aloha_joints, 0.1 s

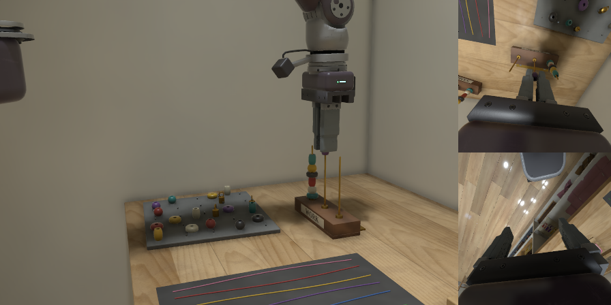R joints -13 7 35 119 0 19 13, 326 -126 221, 0 0 -100, 0 100 0, 94. L joints 51 58 11 68 0 43 -6, 380 578 143, -1 -1 -100, -70 71 0, 12. Torso joints 814. Base. Camera 590 -124 291, -49 85 -21, 87 49 -4
[0.882, 1.020, 0.186, 1.194, -0.003, 0.750, -0.101, 0.13, -0.227, 0.127, 0.603, 2.083, 0.001, 0.329, 0.226, 1.00, 0.814, 0.000, 0.000, 0.000]

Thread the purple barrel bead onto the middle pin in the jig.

[0.882, 1.044, 0.187, 1.179, -0.003, 0.741, -0.101, 0.00, -0.228, 0.127, 0.603, 2.083, 0.001, 0.330, 0.228, 1.00, 0.814, 0.000, 0.000, 0.000]
